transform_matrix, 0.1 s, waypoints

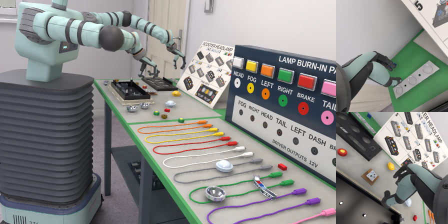R 480 75 88, -1 0 -100, 90 43 -1, 28, tips 13 11 90, 13 67 91, 5 37 63. L 592 463 93, -1 -1 -100, -84 -54 1, 30, tips 13 -18 105, 18 -60 105, 4 -60 106. Base. Camera 729 -1285 381, -10 94 -31, 99 13 7
right matrix: -0.430 0.903 -0.006 0.480 0.903 0.430 -0.005 0.075 -0.001 -0.008 -1.000 0.088; gripper: 0.028; thumb: 0.013 0.011 0.090; index: 0.013 0.067 0.091; middle: 0.005 0.037 0.063
left matrix: 0.538 -0.843 -0.010 0.592 -0.843 -0.538 -0.005 0.463 -0.001 0.011 -1.000 0.093; gripper: 0.030; thumb: 0.013 -0.018 0.105; index: 0.018 -0.060 0.105; middle: 0.004 -0.060 0.106
base: 0.000 0.000 0.000

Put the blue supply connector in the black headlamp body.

right matrix: -0.405 0.914 0.001 0.490 0.914 0.405 0.000 0.117 -0.001 0.001 -1.000 0.058; index: 0.013 0.066 0.091
left matrix: 0.810 -0.587 -0.005 0.649 -0.587 -0.810 0.006 0.526 -0.008 -0.001 -1.000 0.063; gripper: 0.029; index: 0.018 -0.060 0.106; middle: 0.004 -0.059 0.105
base: 0.000 0.001 0.000
